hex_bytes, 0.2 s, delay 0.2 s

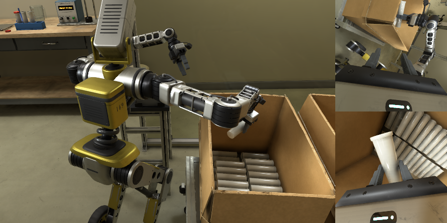R 306 725 1044, -4 97 25, 63 22 -74, 41. L 66 522 1263, 33 66 -68, 21 -75 -63, 56. Base. Camera 1483, -2 51 86, 100 4 0

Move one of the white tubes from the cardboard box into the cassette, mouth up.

8346BF60489583E456BEE88A8C489370584E784760800800800
